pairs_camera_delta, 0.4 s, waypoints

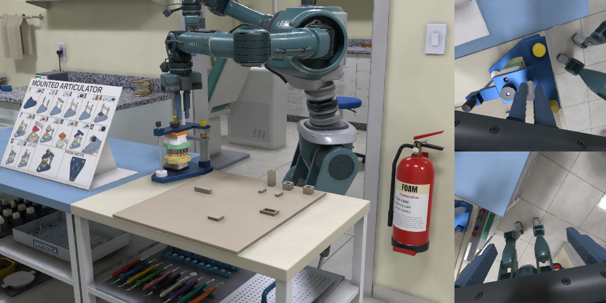R -119 -346 1799, 2 96 26, -8 -26 96, 110. L -129 -108 1519, 2 97 26, 91 -13 40, 12. Base. Camera 1332, -2 -96 -26

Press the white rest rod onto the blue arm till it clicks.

R: position x=+0 y=+0 z=+0 | L: position x=+0 y=+13 z=+4 rotation rx=+0.5 ry=+0.0 rz=+0.3 grip=-12 | base forward=+0 left=+0 turn_left=+0.0
